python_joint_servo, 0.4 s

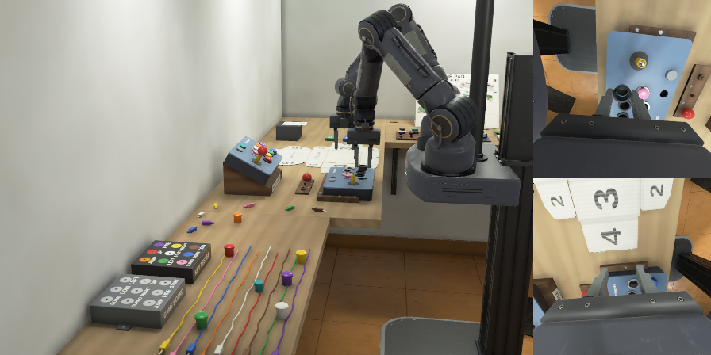R joints 23 29 12 115 -41 40 -69, 399 -291 117, 0 0 -100, -100 0 0, 51. L joints -37 54 12 107 -38 41 -11, 321 -84 104, 0 1 -100, 100 0 0, 32. Torso joints 570. Base. Camera 246 1953 640, 19 -94 -28, -98 -19 -2
right.servo_j([0.399, 0.499, 0.218, 2.008, -0.724, 0.706, -1.207])
right.gripper.move(0.051)
left.servo_j([-0.639, 0.943, 0.211, 1.872, -0.664, 0.720, -0.194])
left.gripper.move(0.032)
torso.move(0.570)
base.move(0.000, 0.000, 0.000)

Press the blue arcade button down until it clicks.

right.servo_j([0.398, 0.499, 0.217, 2.008, -0.724, 0.706, -1.206])
left.servo_j([-0.661, 0.992, 0.206, 1.826, -0.666, 0.714, -0.179])
left.gripper.move(0.000)
